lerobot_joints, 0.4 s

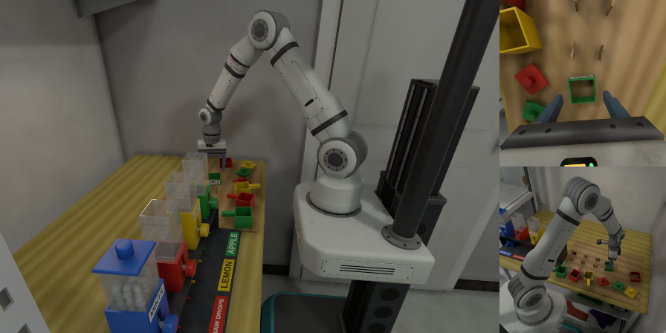R joints 32 35 110 0 35 47, 490 -264 73, -1 0 -100, 98 20 -1, 76. Torso joints 504. Base. Camera 275 688 549, 6 -90 -43, -100 -8 2
{"j1.pos": 31.5, "j2.pos": 35.4, "j3.pos": 109.7, "j4.pos": -0.2, "j5.pos": 35.2, "j6.pos": 47.1, "grip.pos": 70, "t1.pos": 504.0, "forward.pos": 0.0, "left.pos": 0.0, "turn_left.pos": 0.0}

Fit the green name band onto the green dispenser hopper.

{"j1.pos": 31.5, "j2.pos": 39.5, "j3.pos": 109.7, "j4.pos": -0.2, "j5.pos": 31.2, "j6.pos": 47.4, "grip.pos": 63, "t1.pos": 504.0, "forward.pos": 0.0, "left.pos": 0.0, "turn_left.pos": 0.0}
